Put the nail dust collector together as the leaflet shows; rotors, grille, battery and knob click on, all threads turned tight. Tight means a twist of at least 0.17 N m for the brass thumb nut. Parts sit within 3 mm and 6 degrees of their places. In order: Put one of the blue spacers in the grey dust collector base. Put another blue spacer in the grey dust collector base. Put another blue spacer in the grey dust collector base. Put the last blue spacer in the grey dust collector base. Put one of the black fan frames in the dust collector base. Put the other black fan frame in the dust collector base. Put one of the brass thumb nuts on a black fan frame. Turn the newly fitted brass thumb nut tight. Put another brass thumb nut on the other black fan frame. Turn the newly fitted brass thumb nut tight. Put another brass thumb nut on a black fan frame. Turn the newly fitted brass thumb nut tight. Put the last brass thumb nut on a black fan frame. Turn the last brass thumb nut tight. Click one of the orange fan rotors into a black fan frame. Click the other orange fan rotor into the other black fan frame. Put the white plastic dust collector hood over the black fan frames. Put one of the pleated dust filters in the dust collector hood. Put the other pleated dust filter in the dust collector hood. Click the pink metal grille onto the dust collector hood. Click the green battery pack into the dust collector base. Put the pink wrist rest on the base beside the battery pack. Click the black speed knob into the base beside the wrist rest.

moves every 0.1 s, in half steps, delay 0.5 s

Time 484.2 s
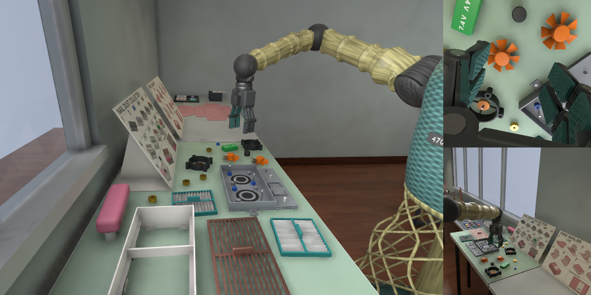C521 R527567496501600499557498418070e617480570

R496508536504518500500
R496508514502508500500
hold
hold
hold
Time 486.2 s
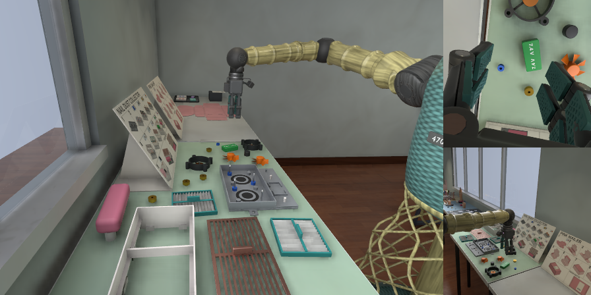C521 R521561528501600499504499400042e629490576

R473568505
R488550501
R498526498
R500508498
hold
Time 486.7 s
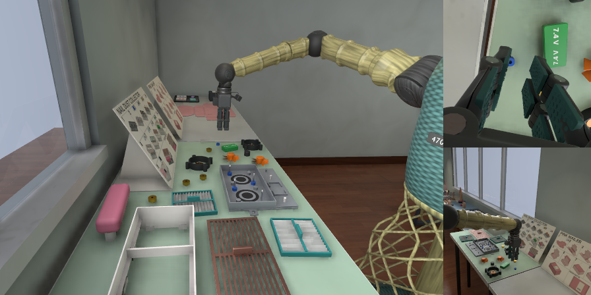C521 R507583532501600499509499400026e613485569

hold
hold
hold
R502498502
hold
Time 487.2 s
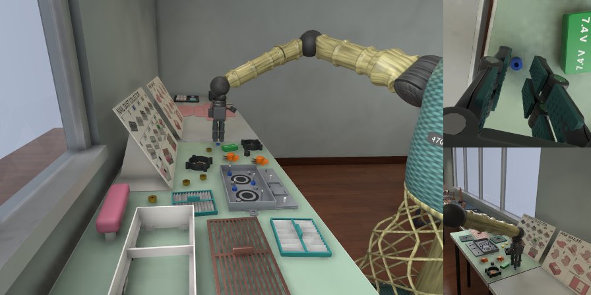C521 R505592532500600499510499401026e609486568

R502498500
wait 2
R500512498
R500526498
R500530498
R500524498
R500512498
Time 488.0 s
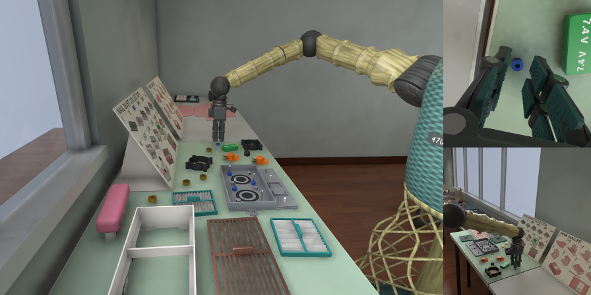C521 R505592533500600499510499401026e610486568

R500504496
hold
hold
R500498500500500500483
hold
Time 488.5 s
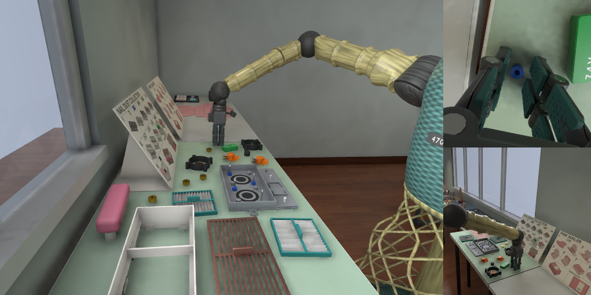C521 R505598532500600499510499401026e607486567

hold
hold
hold
hold
R502478496500500500497e513504508
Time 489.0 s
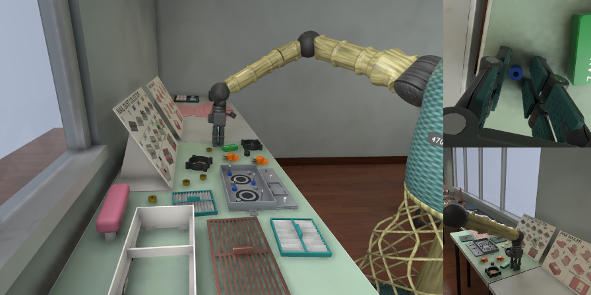C521 R505598532500600499510499400021e607486567

R503456488
R510446469
R517448444
R524464418
R528480401e486476486
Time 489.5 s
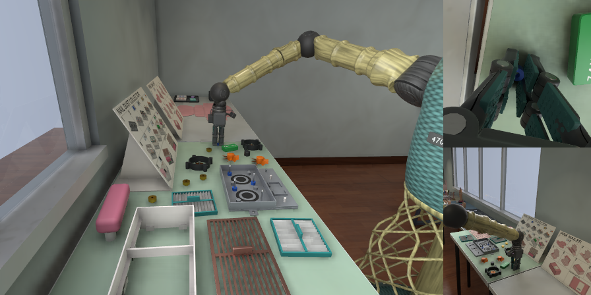C521 R505598532500600499510499400010e607486567

R529488395500500500500e478480483
R531492395e476478481
R531490395e467472472
R529492395e462472467
R529490393e458470463
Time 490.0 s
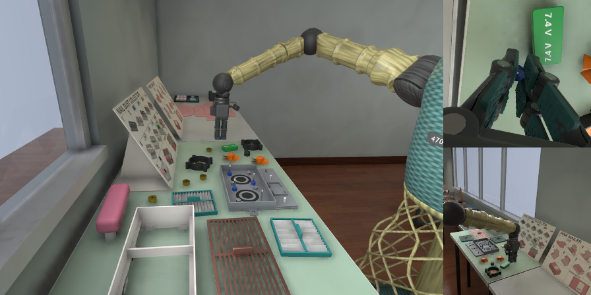C521 R509586518500600500510500401009e608481566

R529490393e457468458
R529490395e455466454
R529492395e452468450
R529490393e450468445
R529490393e451470444
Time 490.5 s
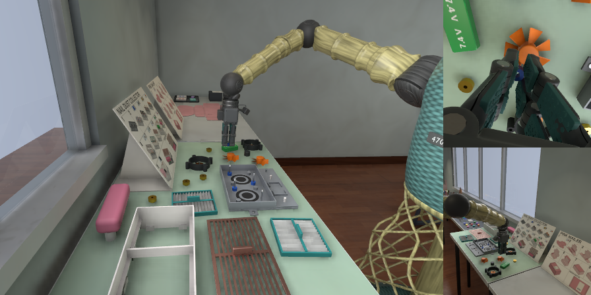C521 R517584490500600500510500400009e599473558

R531490395e451472440
R529490395e450472433
R529492393e449474427
R529492395e453474426
R529490395e455474422
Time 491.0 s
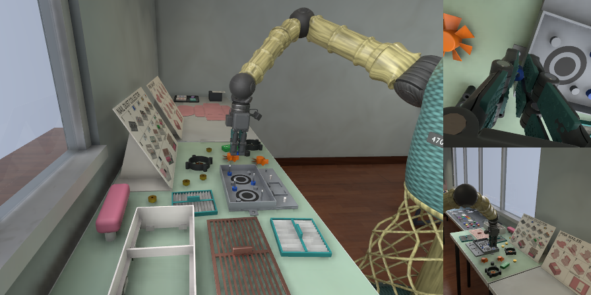C521 R523582464500600500510500400009e588465547

R529490397e455478420
R526500406e459484426
R522510420e462494431
R514522449
R505530476
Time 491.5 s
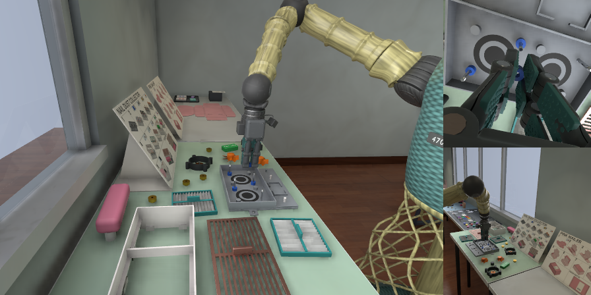C521 R532579432500600500510500400009e571456523

R499520494
R500508500
hold
hold
hold
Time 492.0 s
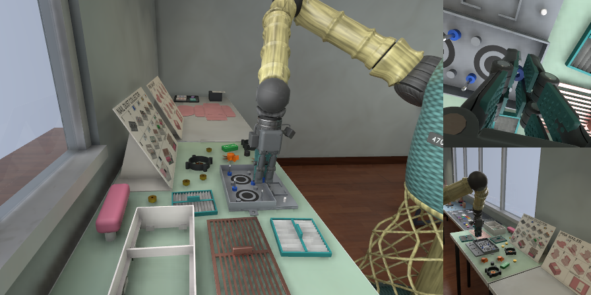C521 R537582412500600501510501400009e561455507

hold
R500500502
R498500502
hold
R500500500
hold
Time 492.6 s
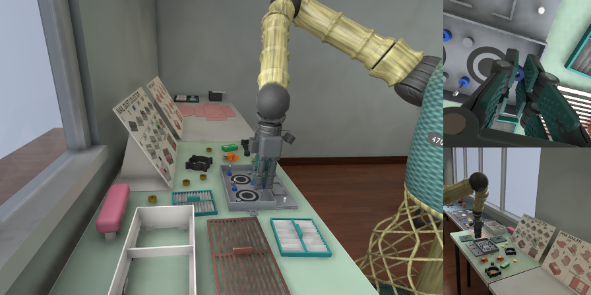C521 R537584412500600500510500400009e561455507

hold
R504504502
R508508503
R506512503
R502512498
R500516498
R500520498e490514497
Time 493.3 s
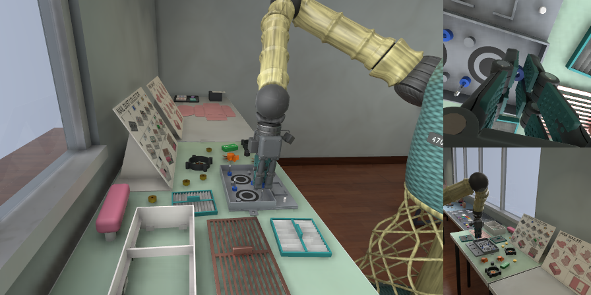C521 R537584412500600500510500400009e561455507

R500530498e487522494
R500536500e485520492
R500538500e485520490
R500532498e487516490
R502518500
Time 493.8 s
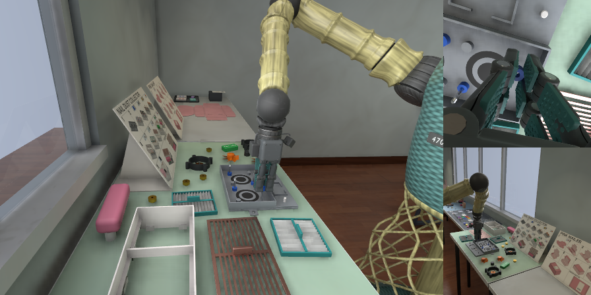C521 R538588413500600500510500400009e559457506

hold
R500500498
hold
hold
hold
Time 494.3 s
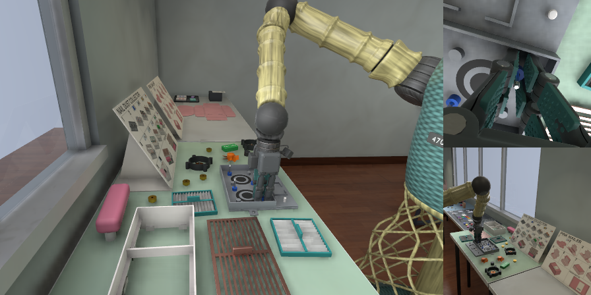C521 R538597413500600500510500400009e556462504

R502498500500500500540
R502498500500500500540
R500500498500500500540
R500500498500500500540
R501500488500500500540
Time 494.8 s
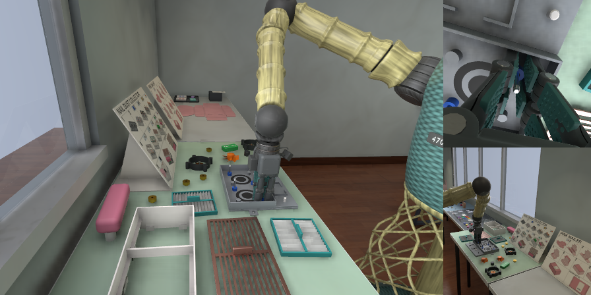C521 R538597413500600500510500400009e556462504

R502496484498500500538
hold
R502494482500500500500
R501500494
R500502504
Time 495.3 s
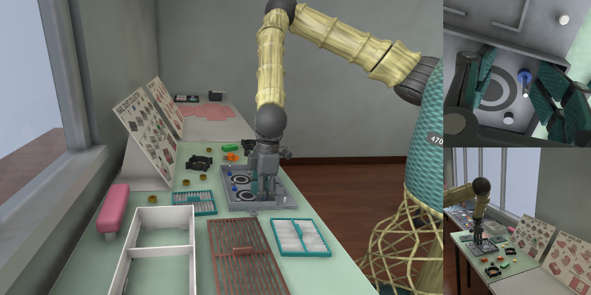C521 R538598416500600501509501400073e557462505

hold
hold
R500498500
R500486500
R500464500
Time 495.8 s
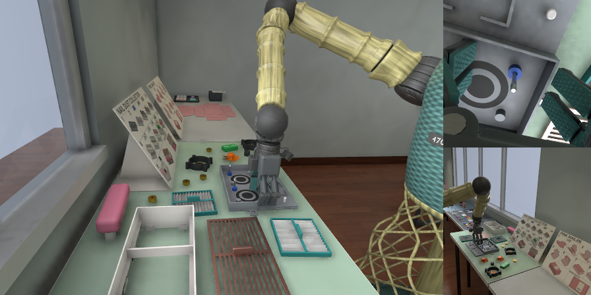C521 R538597413501600500510500401095e556462504

R500442500e522474519
R495428505e531470528
R479438524500504500500e534476538
R458462549500510500500e530496550
R441486569500514500500e527512558
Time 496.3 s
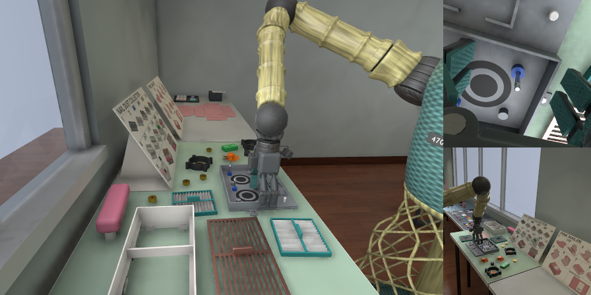C521 R538593413501600499510499400097e558459505

R434500578500514500500e523520555
R431506582502514500500e522522551
R431506582502514500500e520522547
R432504580500514500500e519522543
R433504582500514500500e517520538
